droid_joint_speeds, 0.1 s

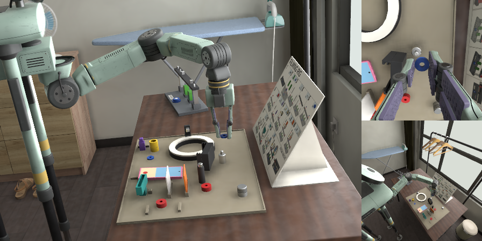R joints -8 107 91 83 74 90 -144, 702 -330 894, 1 -1 -100, 93 -36 1, 22. Torso joints 604. Base. Camera 315 -1636 1497, 18 91 -38, 97 -23 -11

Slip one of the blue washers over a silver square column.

[-0.59, 0.10, -0.13, 0.41, -0.10, 0.02, 0.04, 0.89, 0.000, 0.000, 0.000, 0.00]
